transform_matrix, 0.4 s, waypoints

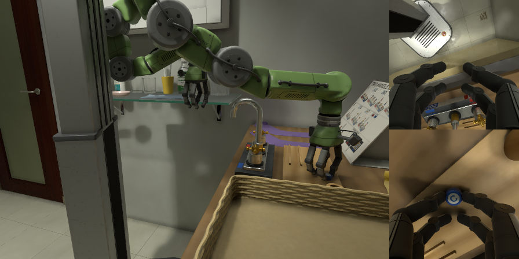R 593 -153 24, 0 0 -100, -89 -45 0, 20, tips 19 -18 146, 18 18 145, -18 12 144, -18 -12 144. L 244 170 191, 0 0 -100, 70 71 0, 24, tips 18 20 147, 18 -20 147, -18 -20 147, -18 20 147. Base. Camera 155 -793 345, 8 96 -26, 100 -9 -1
right matrix: 0.448 -0.894 0.000 0.593 -0.894 -0.448 0.000 -0.153 0.000 0.000 -1.000 0.024; gripper: 0.020; thumb: 0.019 -0.018 0.146; index: 0.018 0.018 0.145; middle: -0.018 0.012 0.144; ring: -0.018 -0.012 0.144
left matrix: -0.710 0.705 -0.001 0.244 0.705 0.710 0.002 0.170 0.002 0.001 -1.000 0.191; gripper: 0.024; thumb: 0.018 0.020 0.147; index: 0.018 -0.020 0.147; middle: -0.018 -0.020 0.147; ring: -0.018 0.020 0.147
base: 0.000 0.000 0.000

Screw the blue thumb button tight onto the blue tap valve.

right matrix: 0.580 -0.815 0.000 0.570 -0.815 -0.580 0.000 -0.148 0.000 0.000 -1.000 0.070; gripper: 0.004; thumb: 0.019 -0.006 0.142; index: 0.018 0.002 0.140; middle: -0.018 0.004 0.141; ring: -0.018 -0.003 0.141
left matrix: -0.710 0.705 0.000 0.244 0.705 0.710 0.002 0.170 0.001 0.001 -1.000 0.191
